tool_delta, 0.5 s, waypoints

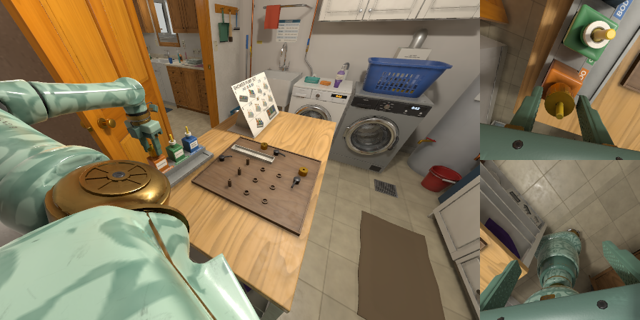R 354 228 22, 0 100 0, 57 0 -82, 110. L -334 358 500, -1 100 0, 93 1 -36, 47. Base. Head 55 39. Camera 489, 0 63 78, 100 0 0

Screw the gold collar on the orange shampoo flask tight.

R500500500 L500500499500500378500 B500500500
